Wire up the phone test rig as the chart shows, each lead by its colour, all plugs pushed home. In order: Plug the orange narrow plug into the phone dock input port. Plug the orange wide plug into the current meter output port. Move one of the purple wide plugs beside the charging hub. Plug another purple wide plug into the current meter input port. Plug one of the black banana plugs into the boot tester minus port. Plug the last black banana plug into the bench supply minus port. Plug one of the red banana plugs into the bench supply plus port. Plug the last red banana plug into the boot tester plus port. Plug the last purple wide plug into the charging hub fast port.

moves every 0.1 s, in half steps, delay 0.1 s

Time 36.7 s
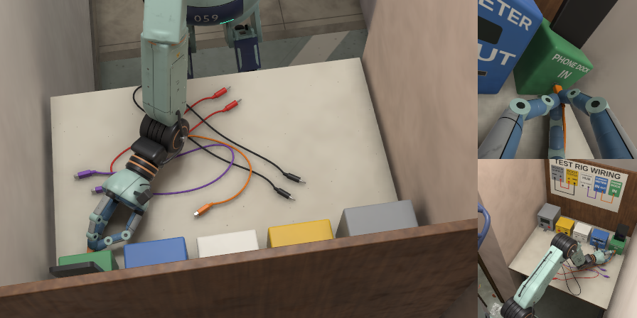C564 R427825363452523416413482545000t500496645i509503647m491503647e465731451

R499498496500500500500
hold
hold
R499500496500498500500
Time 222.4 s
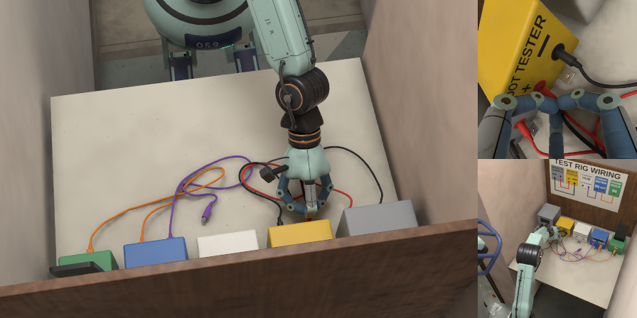C564 R526825379508579439490561578001t500493629i509503633m491503633e491730485

hold
Rt500504498
hold
Rt500506497i485494488m515493488
Rt500510493i479490481m521490481
R499500496t500512492i478489479m523489479
R501500492
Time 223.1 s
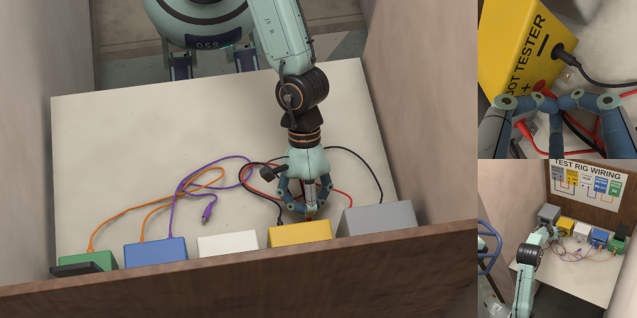C564 R526825379508579439490561578001t500494629i509503633m491503633e491730485

R502500489t500511492i477489479
R502502487t500511492i477488478m524488478
R502502486
R502500486
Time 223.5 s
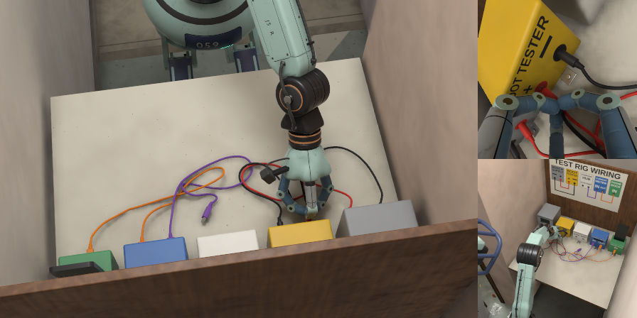C564 R526826378508579439490561578000t500495629i509504634m491504633e491731484

R501500484
R503500481
R502500479
R502500475t500510492
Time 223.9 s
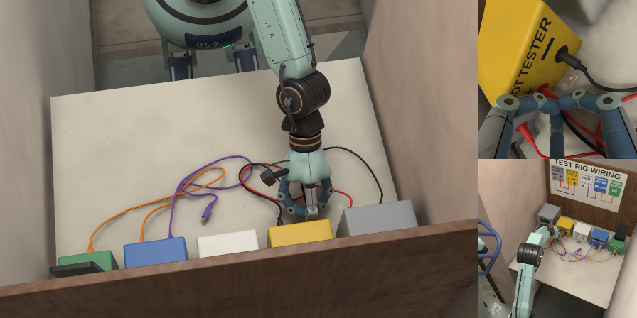C564 R526825377507579439489561579000t500496629i509505634m491505633e491732483

R502502479i476487477
Rt500510492m524486478
hold
hold
R500504490
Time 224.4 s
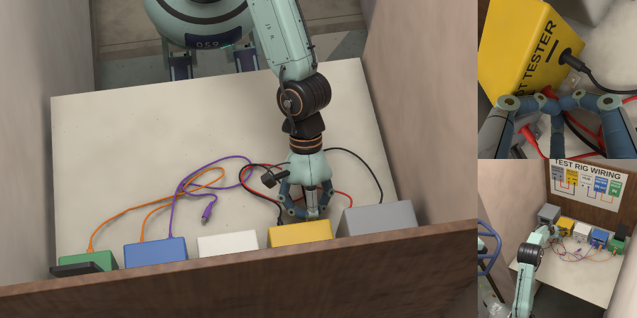C564 R527825376507579440489561579000t500496629i509505634m491505633e492732483

R499504496
R498504502
R499504506
Rt500511491m524487477
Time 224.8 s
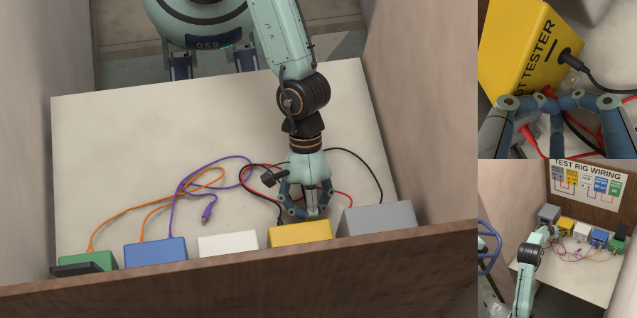C564 R527825377508579439490561578000t500495630i509503634m491504634e491731483

R498502502
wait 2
Rt500510492i479490479m522489479
R498502500t500500497i490497489m510496489
R498500500t500488502i505505497m495505497
